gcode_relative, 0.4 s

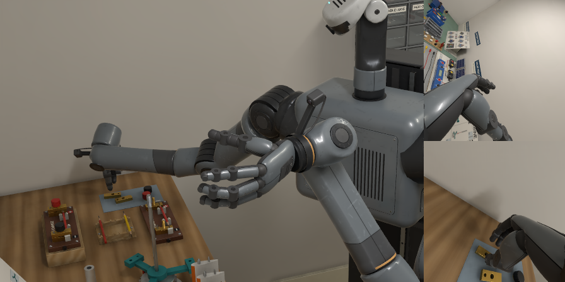R 52 -871 833, 1 0 -100, -69 -73 0, 27, tips 17 25 124, 25 68 125, 6 68 124, -13 40 67. L 527 -11 1339, 59 -79 17, -80 -55 23, 96, tips 17 13 122, 29 -106 123, 6 -107 125, -18 -107 121. Base. Camera 1267 659 1819, -68 -61 -41, -65 76 -6

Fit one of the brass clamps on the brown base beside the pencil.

T1 G91 G1 X3.0 Y0.0 Z-14.2 A0.0 B0.0 C2.0 S27.1
